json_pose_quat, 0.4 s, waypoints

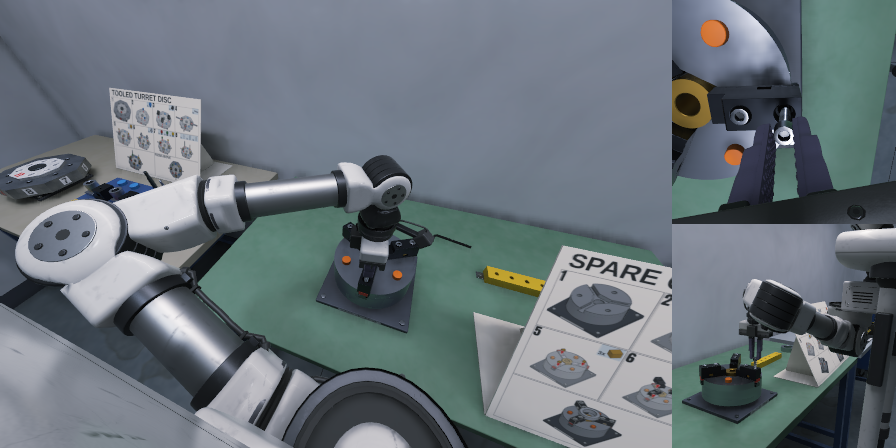R 544 63 198, 0 0 -100, -98 -20 0, 15. Base. Camera 247 29 614, 67 25 -70, 35 -94 0
{"arm": {"position": [0.544, 0.063, 0.198], "rotation": [0.001, -0.774, 0.633, 0.000], "gripper": 0.015}, "base": [0.000, 0.000, 0.000]}

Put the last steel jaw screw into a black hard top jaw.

{"arm": {"position": [0.544, 0.063, 0.188], "rotation": [0.007, -0.774, 0.633, 0.001], "gripper": 0.000}}
